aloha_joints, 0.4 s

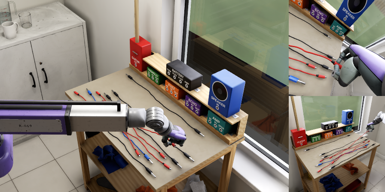R joints 16 89 182 18 -60 -31, 780 -138 961, -7 2 -100, 98 19 -7, 0, tips 18 39 104, 19 57 103, 7 33 70, -8 29 64, -18 31 57. Torso joints 683. Base. Camera 362 -1156 2053, 22 76 -61, 96 -28 0
[0.273, 1.549, 0.182, 0.319, -1.052, -0.543, 0.00, 0.018, 0.039, 0.104, 0.019, 0.057, 0.103, 0.007, 0.033, 0.070, -0.008, 0.029, 0.064, -0.018, 0.031, 0.057, 0.683, 0.000, 0.000, 0.000]

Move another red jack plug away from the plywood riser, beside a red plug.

[0.341, 1.418, 0.150, 0.386, -0.947, -0.675, 0.01, 0.021, 0.063, 0.084, 0.024, 0.038, 0.086, 0.007, 0.033, 0.070, -0.008, 0.029, 0.063, -0.017, 0.031, 0.057, 0.683, 0.000, 0.000, 0.000]
